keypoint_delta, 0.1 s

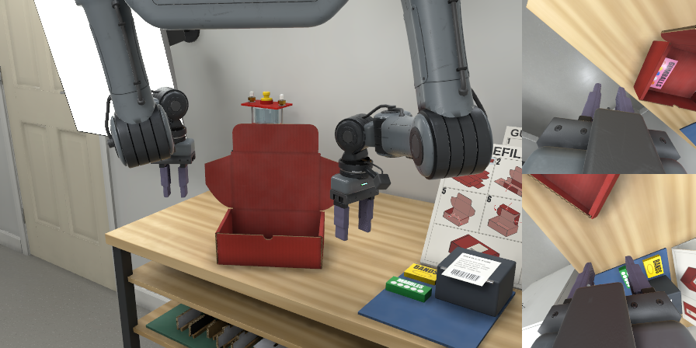R 185 467 1078, 0 100 0, 80 0 60, 58. L -211 426 1232, 0 100 0, 100 0 -9, 30. Base. Camera 588, -1 30 95, 100 2 0

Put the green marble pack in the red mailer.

R551505465511500490492500510 L500500500500500500500500500 B500500500
